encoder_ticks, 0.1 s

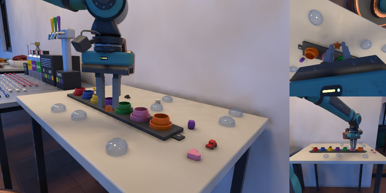R joints 57 -11 118 0 73 -77, 312 -393 73, 0 0 -100, -34 94 0, 25. Camera 0 -680 191, 84 50 -23, 52 -86 4
2700,1920,3391,2048,2883,1169,25

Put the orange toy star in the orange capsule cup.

2699,1999,3315,2047,2880,1170,22
